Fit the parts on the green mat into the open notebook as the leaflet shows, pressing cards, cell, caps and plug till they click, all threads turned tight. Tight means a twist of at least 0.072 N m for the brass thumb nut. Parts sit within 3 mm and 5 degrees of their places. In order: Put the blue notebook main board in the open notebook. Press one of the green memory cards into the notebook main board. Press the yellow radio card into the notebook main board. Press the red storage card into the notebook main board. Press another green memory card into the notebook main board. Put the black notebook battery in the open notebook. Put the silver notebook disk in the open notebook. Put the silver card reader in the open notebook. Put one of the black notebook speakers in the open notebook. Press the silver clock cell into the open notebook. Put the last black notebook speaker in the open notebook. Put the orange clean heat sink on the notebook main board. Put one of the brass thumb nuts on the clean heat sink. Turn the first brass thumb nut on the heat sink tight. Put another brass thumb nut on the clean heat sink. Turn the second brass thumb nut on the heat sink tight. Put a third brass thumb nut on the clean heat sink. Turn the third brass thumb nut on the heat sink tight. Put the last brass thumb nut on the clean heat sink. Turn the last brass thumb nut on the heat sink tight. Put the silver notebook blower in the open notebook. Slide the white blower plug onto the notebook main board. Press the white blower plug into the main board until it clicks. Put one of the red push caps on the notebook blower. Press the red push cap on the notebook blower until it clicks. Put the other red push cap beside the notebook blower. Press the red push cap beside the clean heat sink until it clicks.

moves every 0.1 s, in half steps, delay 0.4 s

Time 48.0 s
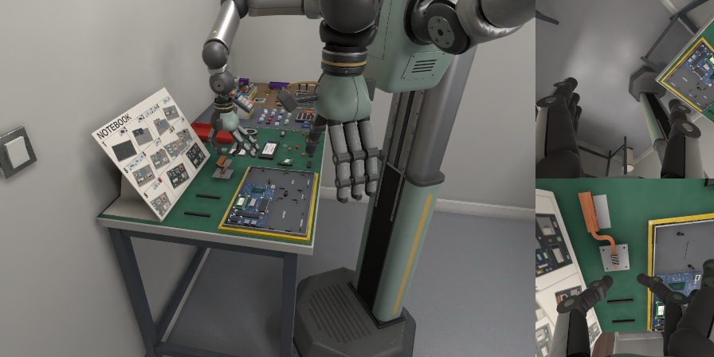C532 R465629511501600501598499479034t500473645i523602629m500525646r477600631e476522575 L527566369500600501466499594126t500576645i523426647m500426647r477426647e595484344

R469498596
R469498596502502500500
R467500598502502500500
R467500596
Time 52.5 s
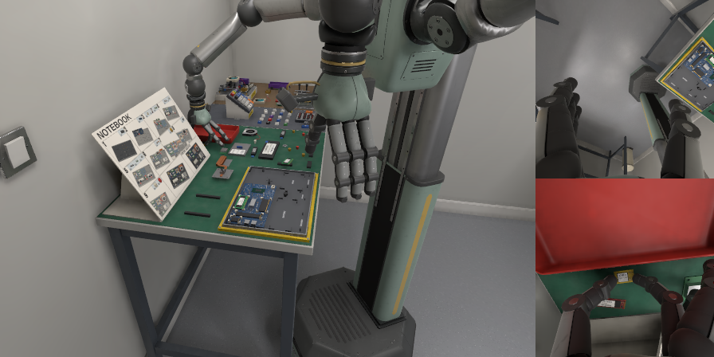C532 R432651570501600502597500476019t500481645i523602629m500518647r477599632e485530589 L527566369500600501466499594126t500576645i523426647m500426647r477426647e595484345

Rt500503500m500499500
Rt500503498i500500501m500493497r500503497
Rt500506497i500498502m500488495r500501499
Rt500509496i500494505m500484494r500497503
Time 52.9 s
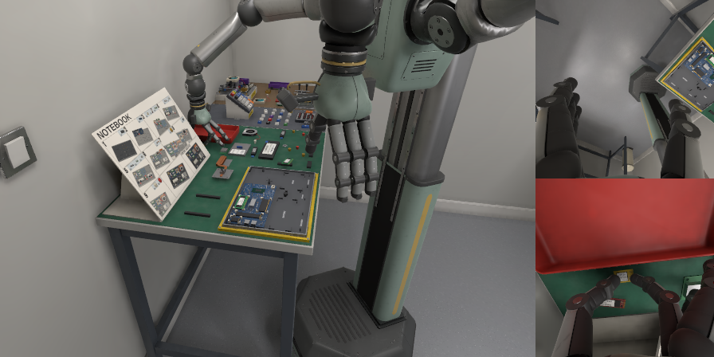C532 R432650570501600502597500476012t500485645i523602629m500515647r477599632e485530589 L527566369500600501466499594126t500576645i523426647m500426647r477426647e595484344

Rt500509496i500494505r500495504
Ri500494505m500485494r500494504
Ri500494505r500494504
Ri500493505r500494504
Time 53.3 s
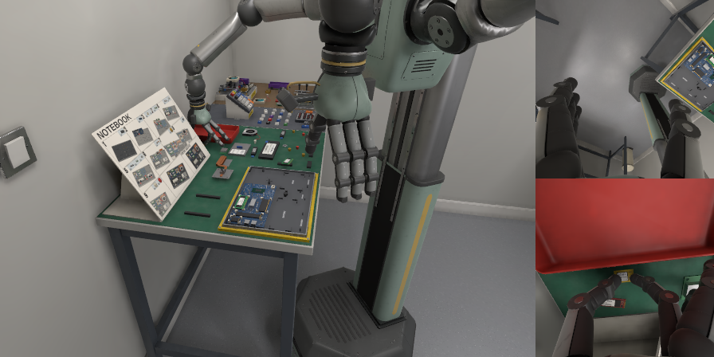C532 R432650570501600502597500476012t500486645i523602630m500515647r477598633e485530589 L527566369500600501466499594126t500576645i523426647m500426647r477426647e595484344

Rr500495503
Rt500505498i500499500m500490496r500500501
Rt500497499i500507495m500499498r500509494
Rt500492499i500511492m500505499r500514489
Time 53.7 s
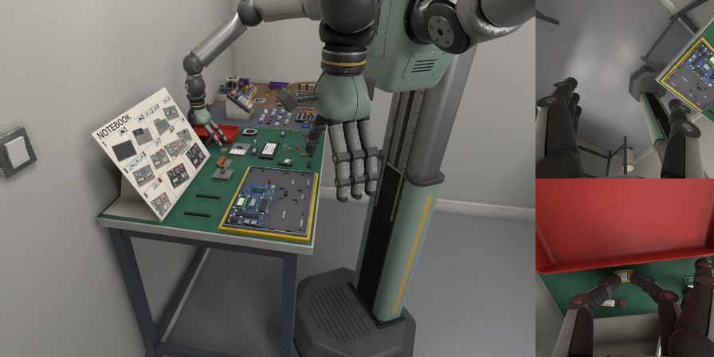C532 R432650570501600502597500476012t500486645i523595636m500515647r477591638e485530589 L527566369500600501466499594126t500576645i523426647m500426647r477426647e595484345

Rt500491500m500507500r500512490
Rt500491501i500506495
Ri500502498m500503500r500507494
Rt500498500m500501500r500504496
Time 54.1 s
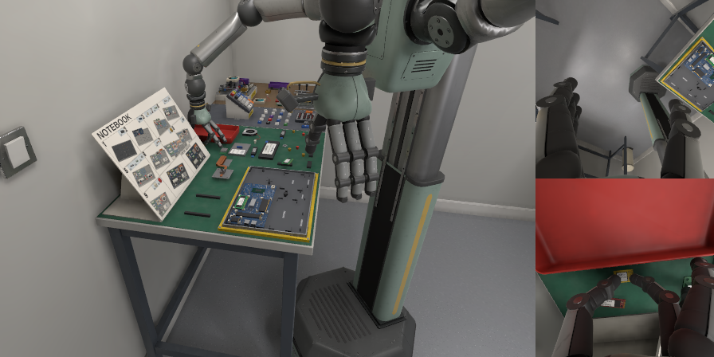C532 R432650570501600502597500476013t500484644i523597634m500515646r477596635e485530589 L527566369500600501466499594126t500576645i523426647m500426647r477426647e595484345

Rt500501500r500504496
Rt500501500r500501499
Rt500502500m500499500r500501499
Rt500505500m500495500
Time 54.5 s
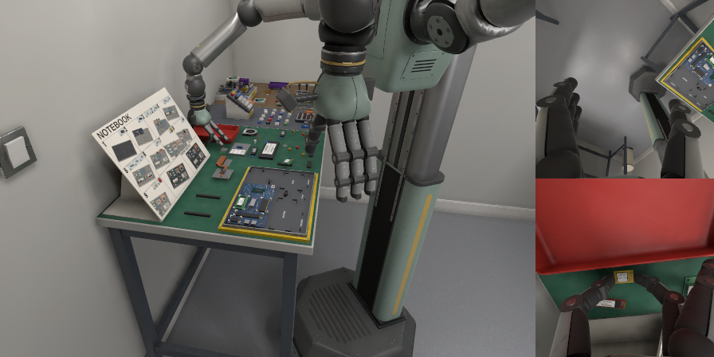C532 R432651570501600502597500476027t500476645i523602630m500521646r477601630e485530589 L527566369500600501466499594126t500576645i523426647m500426647r477426647e595484345

Rt500505500
Rt500505500m500495500
Rt500505500m500498500
Rt500505500m500501500
Rt500505500
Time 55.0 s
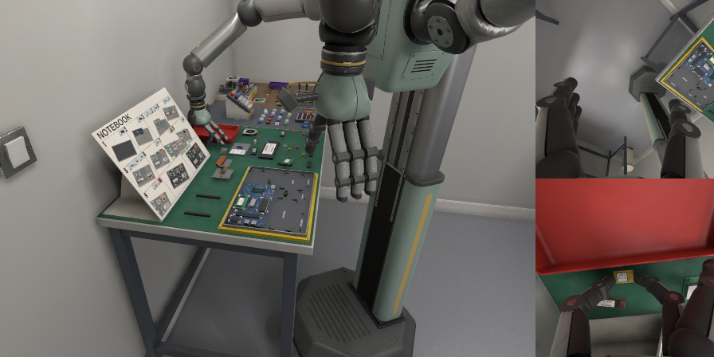C532 R432651570501600502597500476022t500479645i523602629m500519647r477602629e485530589 L527566369500600501466499594126t500576645i523426647m500426647r477426647e595484345

Rt500505500
Rt500505500
Rt500503500
Rt500503498i500499501m500495498r500499501
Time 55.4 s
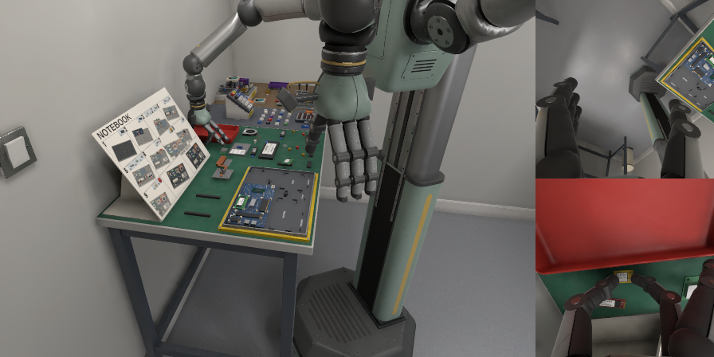C532 R432650570501600502597500476015t500484645i523602629m500517647r477602629e485530589 L527566369500600501466499594126t500576645i523426647m500426647r477426647e595484345

Rt500506497i500495504m500490497r500495504
Rt500508496i500494505m500487495r500494505
Ri500494505r500494505
Ri500494505r500494505
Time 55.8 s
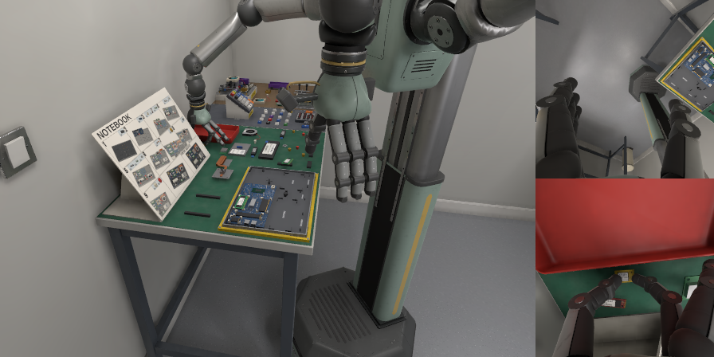C532 R432650570501600502597500476013t500487645i523602629m500518647r477602629e485530589 L527566369500600501466499594126t500576645i523426647m500426647r477426647e595484345

Ri500494505r500494505
Ri500493505r500493505
R504498500i500493504r500493504
R504488500i500496503r500494504
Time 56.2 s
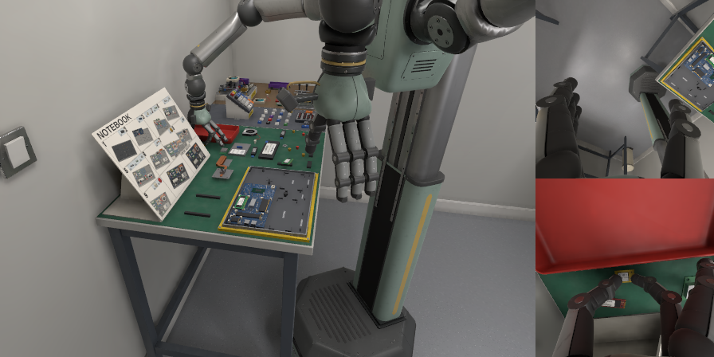C532 R432650570501600502597500476012t500487645i523597634m500517646r477597634e485530589 L527566369500600501466499594126t500576645i523426647m500426647r477426647e595484345

R502474500i500495503r500493504
R500466498i500495503r500493504
R502464500i500498501r500496502e498478504
R502462500i500498501r500497501e502478506
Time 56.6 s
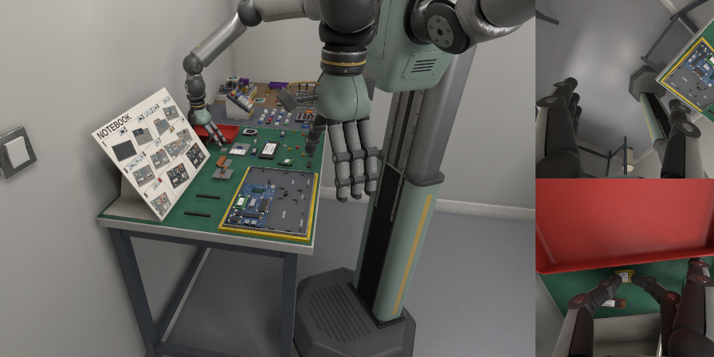C532 R432650570501600502597500476012t500487645i523588640m500517646r477588640e486529589 L527566369500600501466499594126t500576645i523426647m500426647r477426647e595484345

R502460498i500498501r500497501
R510442497
R522428496r500497501
R551446482
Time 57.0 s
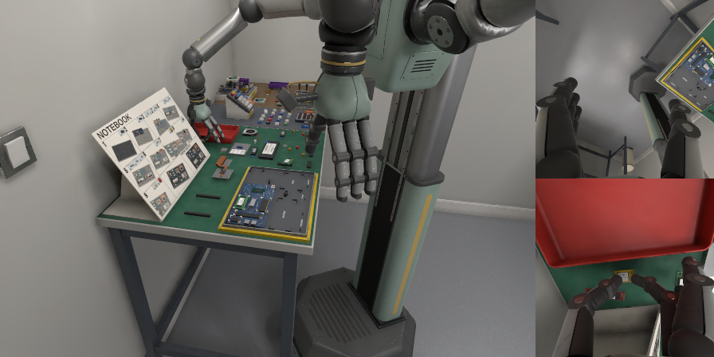C532 R432643570501600502597500476012t500487645i523585642m500517646r477582643e487525592 L527566369500600501466499594126t500576645i523426647m500426647r477426647e595484345

R579476461
R569492433
R547498407
R531500396e459498459
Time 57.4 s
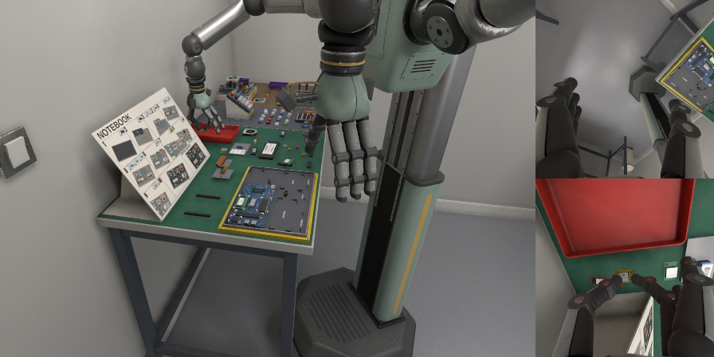C532 R435631569500600502597500476012t500487645i523583643m500517646r477579644e493520599 L527566369500600501466499594126t500576645i523426647m500426647r477426647e595484345

R527500394
R529498394
R533498396
R531498396
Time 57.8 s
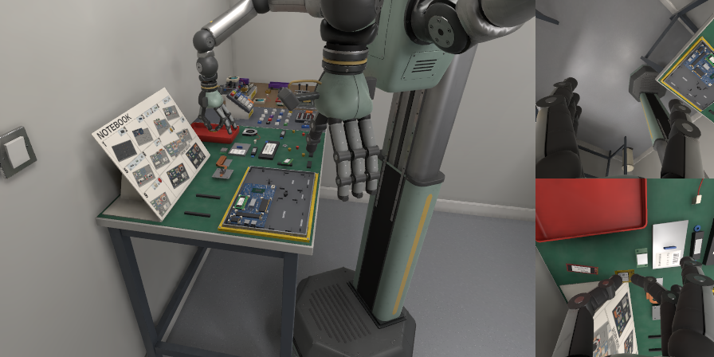C532 R449629553500600503597500476012t500487645i523583643m500517646r477578645e490520596 L528565369500600501466499594126t500576645i523426647m500426647r477426647e595484345

R531498396e453508425
R531498396e455504421
R527498396e460506417
R527500396e464512411
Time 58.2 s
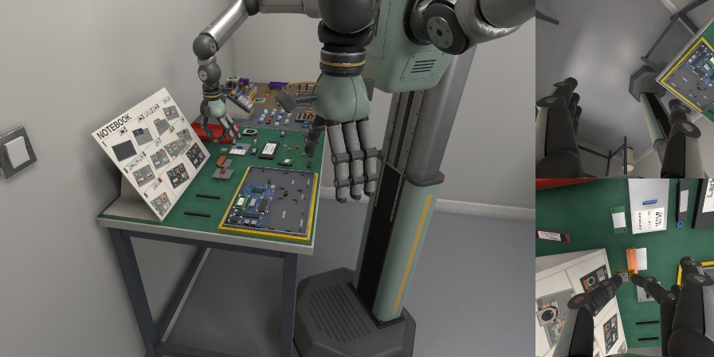C532 R455629529501600503597500476012t500487645i523583643m500517646r477578645e481522584 L527566369500600501466499594126t500576645i523426647m500426647r477426647e595484345

R529498396e468512406
R531498398e474510406
R531498396
R531500398
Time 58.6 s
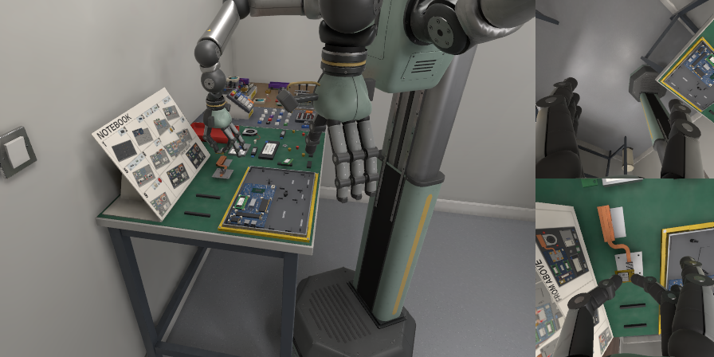C532 R461629506501600503597500476012t500487645i523583643m500517646r477578645e472523566 L527566369500600501466499594126t500576645i523426647m500426647r477426647e595484345

R531498398
R529498398500502500500
R531498396e505498392
R531498398e512482389
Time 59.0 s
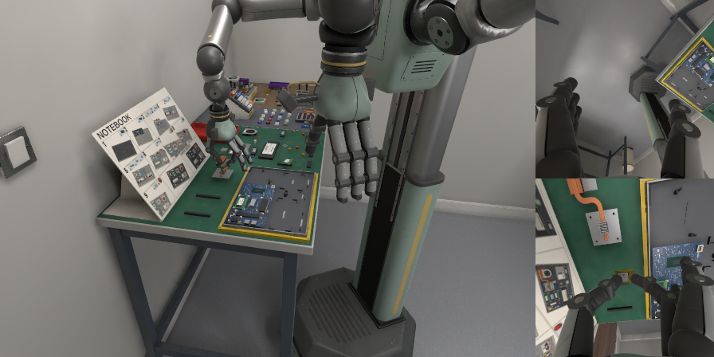C532 R468629483501600503597500476012t500487645i523583643m500517646r477578645e467526544 L527566369500600501466499594126t500576645i523426647m500426647r477426647e595484345

R529500402e519492395
R526508416e524512413
R521518433e525518430
R511534461
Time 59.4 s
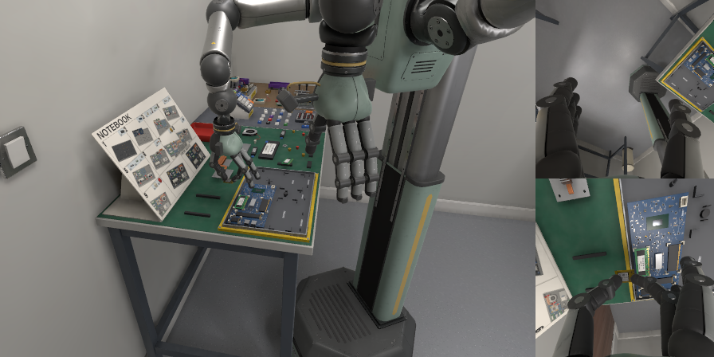C532 R474629459501600503597500475012t500487645i523583643m500517646r477578645e468526520 L527566369500600501466499594126t500576645i523426647m500426647r477426647e595484345

R505544482
R502546496
R502544502
R502526504
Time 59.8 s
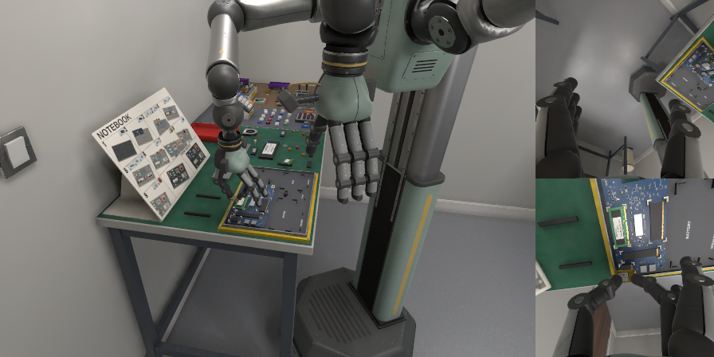C532 R479632441501600503597500475012t500487645i523583643m500517646r477578645e474529505 L527566369500600501466499594126t500576645i523426647m500426647r477426647e595484345

hold
hold
hold
hold
